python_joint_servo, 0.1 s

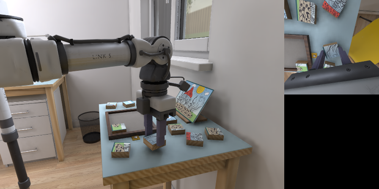R joints 87 88 -88 104 89 -92 3, 648 -285 779, 0 0 -100, 25 -97 0, 44. Torso joints 521. Base. Camera 504 -657 1013, 27 92 -28, 96 -29 -2
arm.servo_j([1.519, 1.541, -1.544, 1.822, 1.545, -1.604, 0.049])
arm.gripper.move(0.044)
torso.move(0.521)
base.move(0.000, 0.000, 0.000)

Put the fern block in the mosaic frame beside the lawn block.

arm.servo_j([1.519, 1.575, -1.520, 1.838, 1.585, -1.619, -0.089])
arm.gripper.move(0.034)
